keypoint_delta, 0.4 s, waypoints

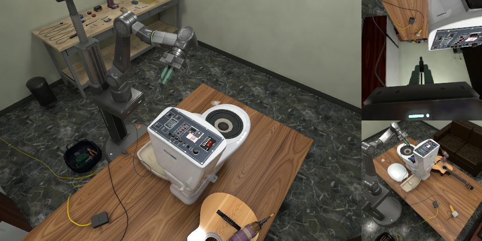R -73 609 736, -48 56 -68, 80 -4 -59, 10. Camera 1351, 1 77 64, 100 -1 0

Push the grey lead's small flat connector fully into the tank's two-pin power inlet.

R533495472499501503481503513
